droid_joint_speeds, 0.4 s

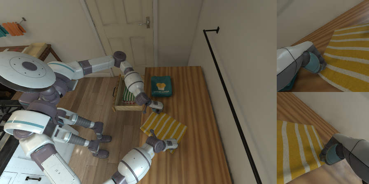R joints 104 41 -96 90 49 -49 53, 852 -148 801, 0 0 -100, 98 20 0, 0, tips 20 52 153, 30 63 155, 6 60 154. L joints 97 43 -89 106 33 -73 84, 765 141 801, 2 0 -100, -98 -20 -2, 0, tips 19 -52 152, 30 -62 155, 5 -60 153. Torso joints 433. Base. Camera 764 -411 1886, -14 57 -81, 99 8 -12

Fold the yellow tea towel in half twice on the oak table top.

[0.05, -0.12, -0.04, -0.32, 0.62, 0.33, -0.98, 1.00, 0.000, 0.000, 0.000, 0.000, 0.000, 0.000, 0.000, 0.000, 0.000, -0.12, -0.12, 0.07, 0.18, -0.10, -0.63, 0.59, 1.00, 0.000, 0.000, 0.000, 0.000, 0.000, 0.000, 0.000, 0.000, 0.000, 0.000, 0.000, 0.000, 0.000]
